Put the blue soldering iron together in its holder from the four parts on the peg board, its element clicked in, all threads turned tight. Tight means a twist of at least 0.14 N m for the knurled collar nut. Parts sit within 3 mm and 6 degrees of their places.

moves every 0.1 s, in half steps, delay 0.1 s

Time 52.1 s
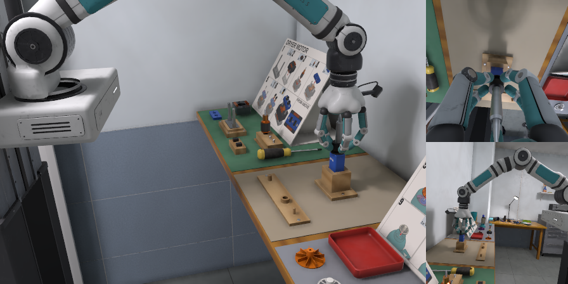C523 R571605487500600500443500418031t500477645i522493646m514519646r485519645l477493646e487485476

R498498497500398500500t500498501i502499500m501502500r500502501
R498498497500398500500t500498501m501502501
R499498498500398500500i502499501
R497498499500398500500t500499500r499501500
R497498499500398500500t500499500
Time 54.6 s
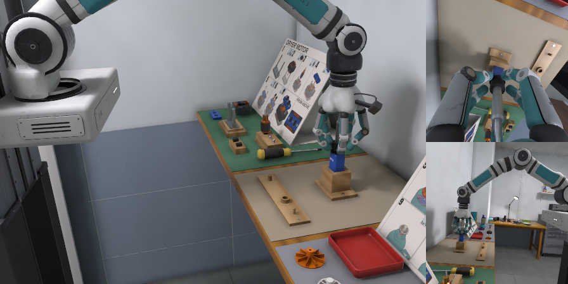C523 R571605487500600500406500535037t500474646i525492647m515521647r484522646l475492646e487485476

R498498497500460500500
R496498498500486500500
hold
R499498498500500500500
hold
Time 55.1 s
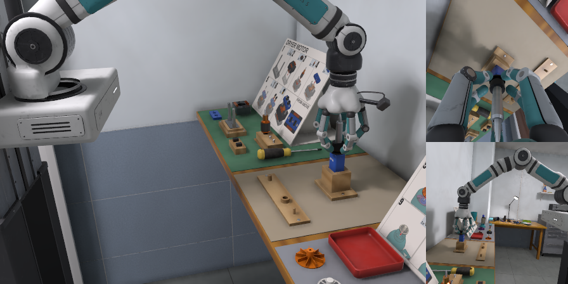C523 R571605487500600500401500510037t500474646i525492647m515521647r484522646l475492646e486485476

Rt500501500i498501500m499499500
R496498498500498500500t500505500i495502500m497496500r502497501l503501501
R496498498500496500500
R499498498t500505500i494502500m497496500r503496500l504501500
Rt500505500i495502500m497496500r503495500l505502500
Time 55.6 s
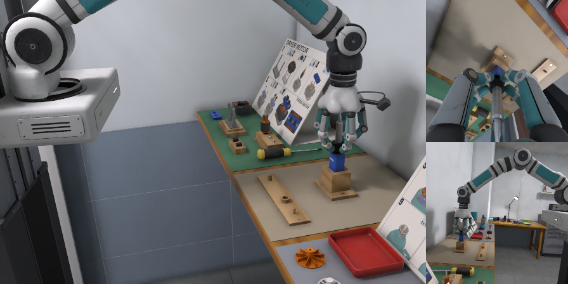C523 R571605487500600500400500508030t500478646i521493647m513518647r486520647l477492647e487485476

R499498498500504500500t500501500i498501499m499498499r501498499l502501499
R499498498500508500500t500503498i494502497m496495497r504495497l506502497
R497500499502526499500t500506496i490503494m494491494r506492494l509503495
R496498498502552499500l509503495
R498496497500576500500
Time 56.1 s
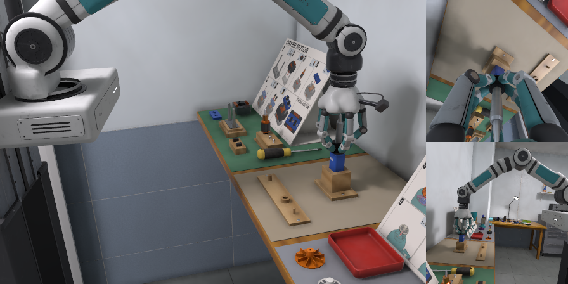C523 R571605487500600500403500524023t500481646i518494646m512516646r488517646l481494646e487485476

R499496498500592500500r505493496
R499496498500600500500t500506497i490504494m492492494r506492495l510502495
R499496498500602500500t500507496i489505493m491491493r506490494l511502494
R499496498500602500500t500508496i488506493m490490493r507489494l513503494
R499496498500602500500m491490493
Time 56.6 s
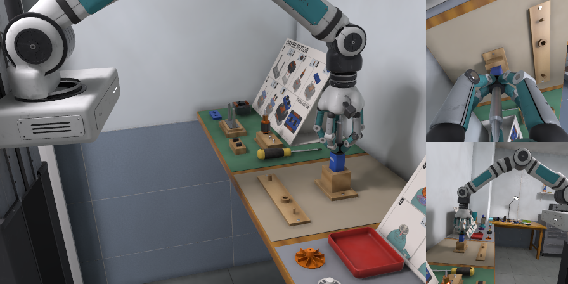C523 R571605487500600500458500591023t500481645i517494646m512515645r488516645l481494645e487485476

R499496498500602500500
R499496498500602500500i488505493
R499496498500602500500
R499496498500602500500
R498496497500602500500
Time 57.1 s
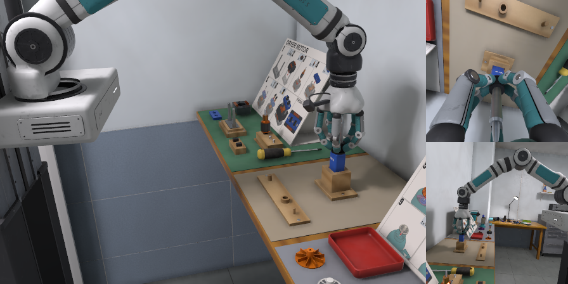C523 R571605487500600500552500585023t500481645i517494646m512516646r488516646l481494646e487485476

R498496497500602500500
R499498498502602499500
R499498498502602499500
R498496497500602500500
R499498498500602500500
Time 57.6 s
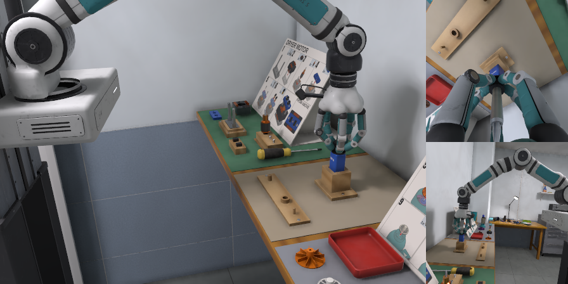C523 R571605487500600500600500504023t500481645i517494646m512516646r488516646l481494646e487485476

R499498498500602500500
R496496498500602500500
R496498498500602500500r509490493l513502493
R499498498502602499500
R499496498502602499500
